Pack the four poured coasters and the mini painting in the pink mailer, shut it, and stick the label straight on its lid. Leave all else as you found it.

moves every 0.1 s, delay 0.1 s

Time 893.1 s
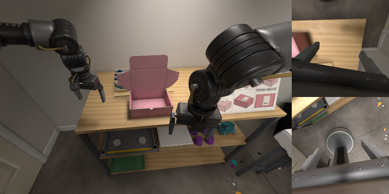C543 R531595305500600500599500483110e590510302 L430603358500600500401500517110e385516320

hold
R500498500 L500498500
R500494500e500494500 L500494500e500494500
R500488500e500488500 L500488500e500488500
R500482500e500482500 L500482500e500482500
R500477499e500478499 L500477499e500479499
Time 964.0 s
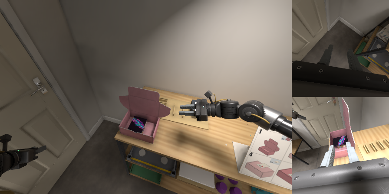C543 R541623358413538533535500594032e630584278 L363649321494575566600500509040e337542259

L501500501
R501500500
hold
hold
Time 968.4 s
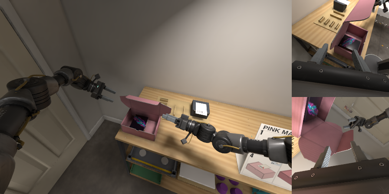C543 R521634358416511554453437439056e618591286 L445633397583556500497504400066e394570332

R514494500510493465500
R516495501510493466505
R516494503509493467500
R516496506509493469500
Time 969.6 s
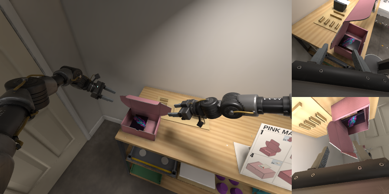C543 R533632366440563550439505421066e616554299 L445633397583556500498504400066e393569332

hold
R498500501
L500500500
hold
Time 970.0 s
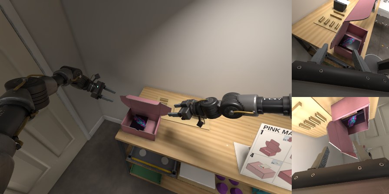C543 R532632366440563550439505421066e616554299 L445633397583556500498504400066e394569332

hold
B503500500
B511500500
R500501501 B518500500
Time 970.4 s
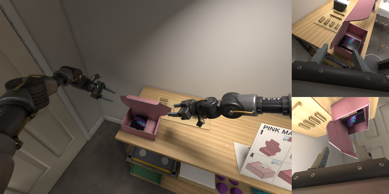C543 R532632366440563550439505421066e616554299 L445633397583556501498505400066e394569332

L500502503500500500500 B516500500
hold
hold
hold
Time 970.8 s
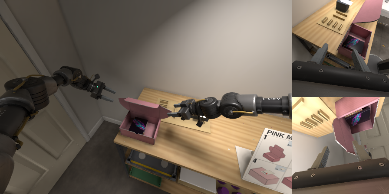C543 R532633365440563549439504421066e615554296 L444634396583556500498504400066e393569329

hold
hold
L501503503
hold
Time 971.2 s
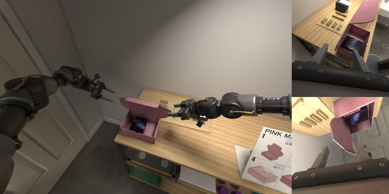C543 R532632366440562550439505421066e616554300 L445632397583556501498505400066e393570333

hold
hold
R500498497
hold
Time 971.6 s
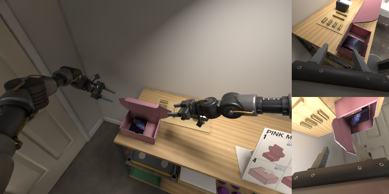C543 R532632366440563550439505421066e616554299 L445633397583556501498505400066e393570332

R500502498501500499500 L503503497501500499500
R500506490505500498500 L508507488505500498500
R497509488506501498500 L513508483507500498500e466515480
R492511495 L515507488e482511488
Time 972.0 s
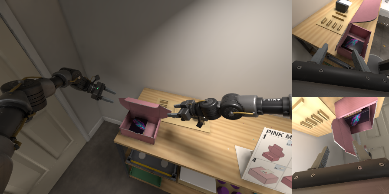C543 R532633364441562551439508421066e616555298 L446635394584555502498507400066e388572329

R487512506502500499500 L519509496
R487515513 L521513502
R489515514 L519513504
R491511510 L514509502
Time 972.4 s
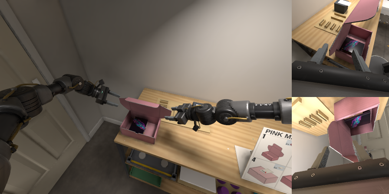C543 R528638366442561554439512421066e613560301 L453638392584554504498512401066e386576328

R493505504500500500460 L508505499500500500460
R497500500500500500460 L503501498501500500460
R499499499500500500460 L501499499501500500460
R500500500500500500460
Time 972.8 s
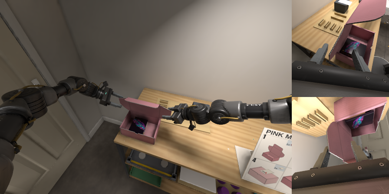C543 R525641368442561554439512421050e610562303 L457641392584554504498512401065e389578328

R500501501500500500464 L500501501500500500460
L500501500500500500464
R500500499 L500500499
hold
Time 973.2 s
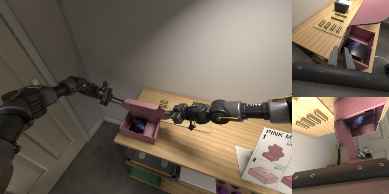C543 R525641368442561554439512421003e610562303 L457641392584554505498512401008e388578327

hold
hold
R500501498500504501500 L500500499499496500500
R498501497500512502500 L500501496498488499500
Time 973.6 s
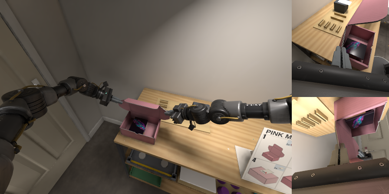C543 R525641368442561554439512422002e610562303 L457641392584554504497512401002e388578328

R495501495500520503500 L500501493498480499500
R493501494499525503500 L500501491497475499500
R492502494499527504500e484512508 L502500491497473500500
R492502496499527503500 L503500492497473500500
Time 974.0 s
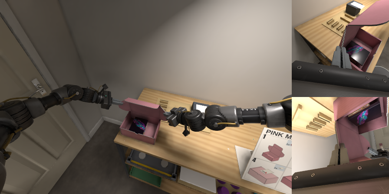C543 R524641366457559568420510441002e609566303 L458641390580553526525509404002e377584318

R489502496499527503520 L505500492497472500500
R484503496499527503500 L506500493496472499500
R480502496500521503525 L507500492497472499500
R481500496500509502500 L508500491497471499500
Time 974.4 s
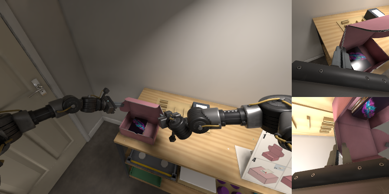C543 R519642364483559579403505475018e597572308 L459641387565555553561505421002e369591309

R485500495500499500507 L510501489498470498500
R487501494500494499500 L512502489499470498500
R487503494500492500500 L512503489501473497500
R487504494500492500500 L511504489502477495500
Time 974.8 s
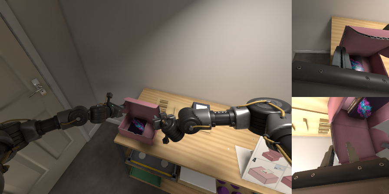C543 R513642363483559579403506475033e590577310 L462642383538554575589502454002e372599306

R488506492500492500500 L508508487504483494500
R489507490500491500500 L505509487507491495500e515522492
R492509488499492500500 L502512486509497496500
R494510488 L501514487511500496500
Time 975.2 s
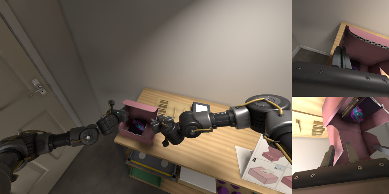C543 R509645359474559576407506463033e590574311 L463644378524543587597497475003e380612302

R495512488500499500500 L500516487512501496500
R496514489 L500517488512502496500
R496514491 L500517489512502497500
R497515492 L500518490512502497500
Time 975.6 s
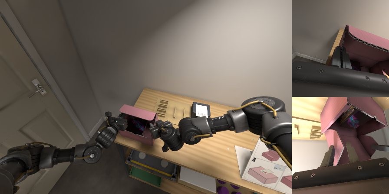C543 R507650355473559576407506463033e588577311 L461649374526527593597494475003e383619296

R498515493 L500518491512502498500
R498515494 L500518493512504499500
R499513495 L500517494511505501500
R500510496 L500515496508506503500
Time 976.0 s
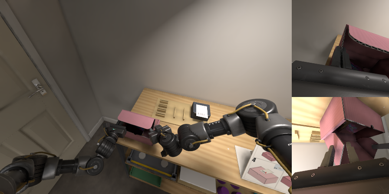C543 R506655352473559576407506462032e586580311 L460654371529508595596494472003e385625289

R501507497 L500512497505505505500
R501506498 L500510498503505506500
R504502496 L501509499502504505500
R513495489e514496497
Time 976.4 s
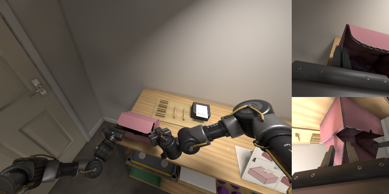C543 R506658350473559576408506462032e584581311 L459657370534501594594500466003e385626287

R522488485499498502508e531496491
R527486486496496507500e548499482
R527488496493492514525e558497475
R523493512489487523500
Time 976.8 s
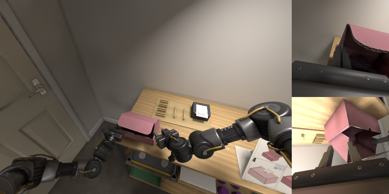C543 R514654345467560573409499459047e595580307 L459658370535501594594501465002e385626288

R520497524486484529527
R520498528485483531500
R520498528484482531528
R520498528485482530500
